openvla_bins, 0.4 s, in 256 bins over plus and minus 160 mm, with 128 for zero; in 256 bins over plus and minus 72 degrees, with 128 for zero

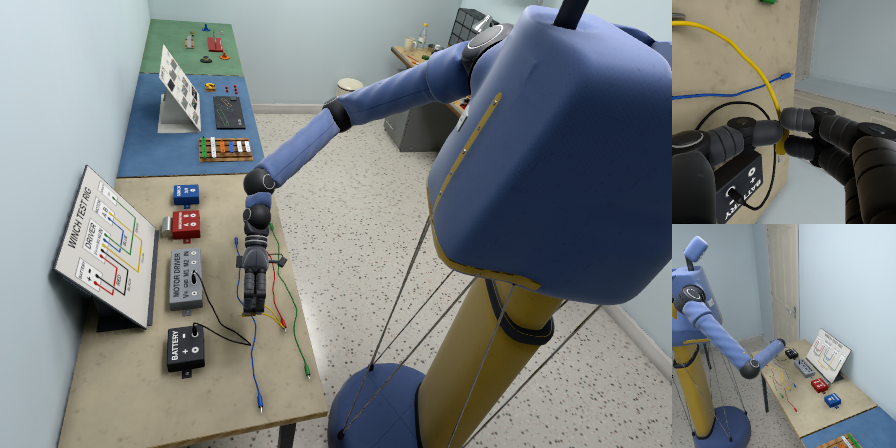R -215 235 1071, 1 97 -25, 23 -25 -94, 0, tips 0 -13 159, 15 5 158, -15 11 161. Base. Camera 1017, 13 -76 -64

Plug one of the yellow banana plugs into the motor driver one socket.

102 95 159 96 188 125 0 128 128 128 128 128 128 128 128 128 128 128 128
